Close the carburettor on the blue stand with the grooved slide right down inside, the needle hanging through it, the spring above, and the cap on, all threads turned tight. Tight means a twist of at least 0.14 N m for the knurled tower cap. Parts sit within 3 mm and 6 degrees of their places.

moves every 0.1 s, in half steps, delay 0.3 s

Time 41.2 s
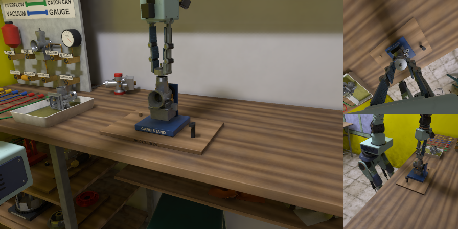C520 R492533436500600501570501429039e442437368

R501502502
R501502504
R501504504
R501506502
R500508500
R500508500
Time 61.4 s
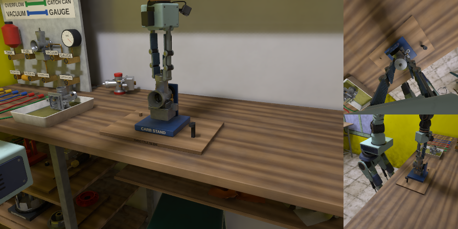C520 R492537437500600501561501420039e443438369

R500500500501604502500
R500500500500606500500
R500500500500604500500
R500500500500602500500
R500500500500602500500
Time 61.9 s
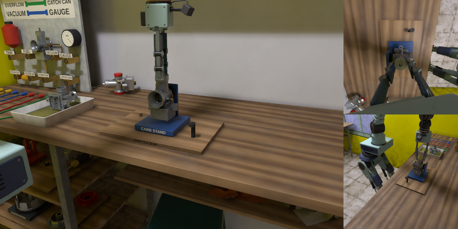C520 R492537437499600502484501401039e440437371

R500500500500606500500
R500500500499606503500
R497500499499604503500
R497500499501604502500
R497500499501606502500
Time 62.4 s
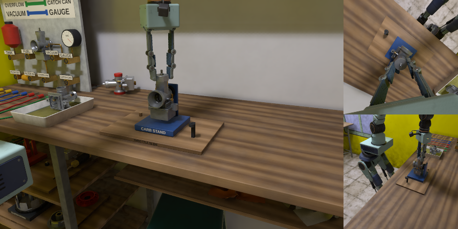C520 R492538437500600502406501466039e436437374

R498500501499604503500
R498500501499604503500
R498500501501604502500
R498500501501606502500
R498500501501604502500
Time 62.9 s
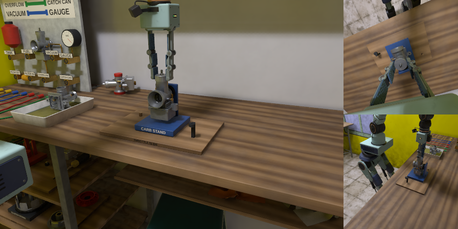C520 R492538437501600501419500559039e433437378

R498500501501604502500
R496500501501604502500
R496500501501604502500
R496500501501604502500
R496500501501604502500
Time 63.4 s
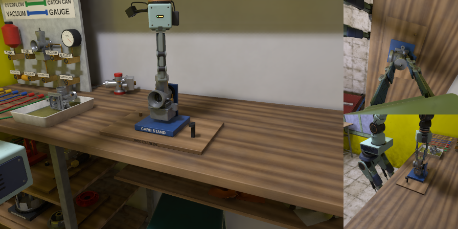C520 R493538437500600501504499600039e430437381

R496500501501602502500
R496500501501604502500
R499500503501604502500
R499500503499604503500
R499500503499600503500
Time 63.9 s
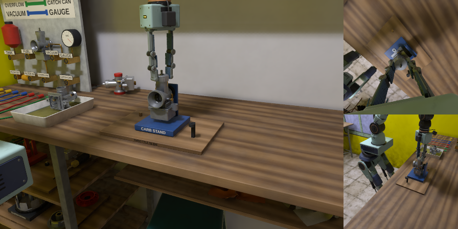C520 R493538436500600501580499560039e426438385

R499500503501588502500
R499500503501570502500
R499500503501558502500
R499500503501552502500
R499500503501544502500
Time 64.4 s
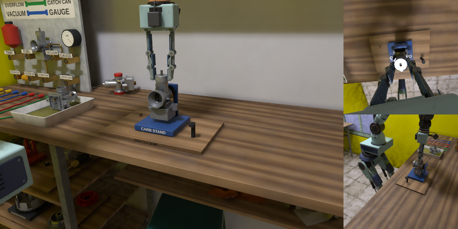C520 R492538436501600501594500467039e423439389

R499498503501536504500
R499498503501528504500
R499498503503520501500
R499498503503512501500
hold
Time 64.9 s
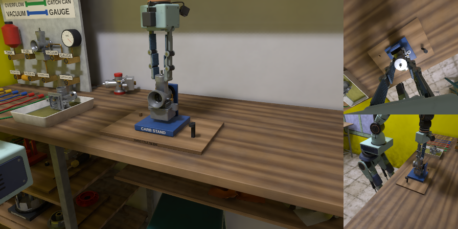C520 R492538436500600501573500432039e421441392

hold
R499498503503500501526
hold
hold
hold
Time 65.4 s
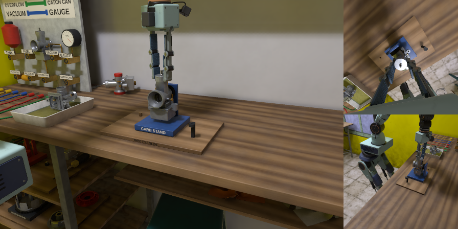C520 R492538436500600501568500426039e420441392

R501502497500500500500
hold
R500498500
R500490500
R500478500
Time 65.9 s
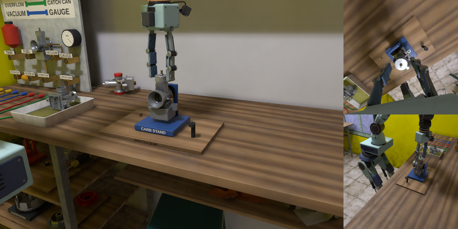C520 R492538437500600502568501426065e421441392

R497460497
R493442492
R485430480
R474424469
R465428459
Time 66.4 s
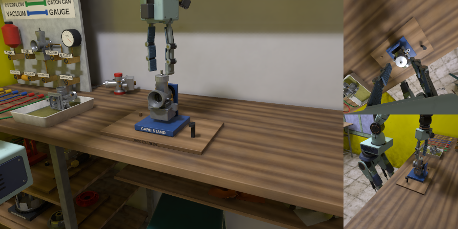C520 R492531436500600502568501426065e420440390

R462438456
R469456466
R482474479
R493490492
R497498499
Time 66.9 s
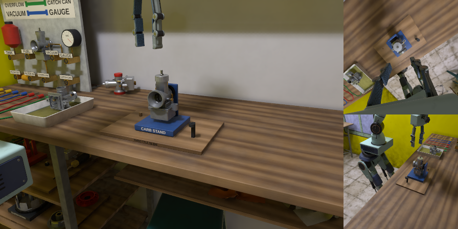C520 R484513427501600502568501426065e414431376

hold
hold
R500500500
hold
hold
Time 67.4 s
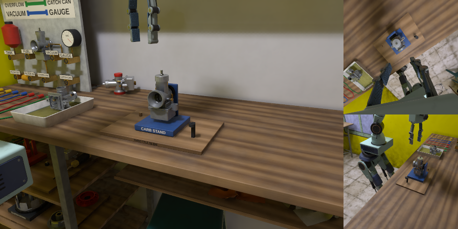C520 R482510425500600502568501426065e412430371

hold
hold
hold
hold
hold
